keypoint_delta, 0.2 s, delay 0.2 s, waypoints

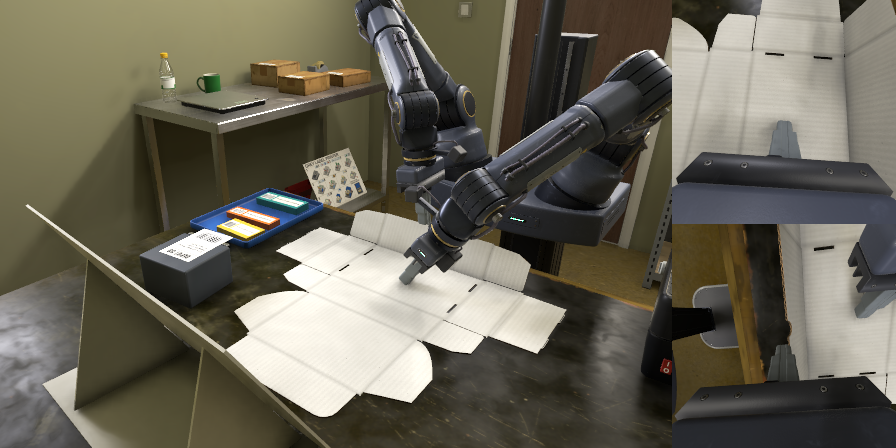R 178 443 976, 12 99 -8, -63 1 -78, 0. L 129 496 838, -43 84 33, 63 2 78, 0. Base. Camera 515, 0 42 91, 100 1 0

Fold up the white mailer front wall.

R451520463520495481520495482 L500507503504501501504502501 B500500500
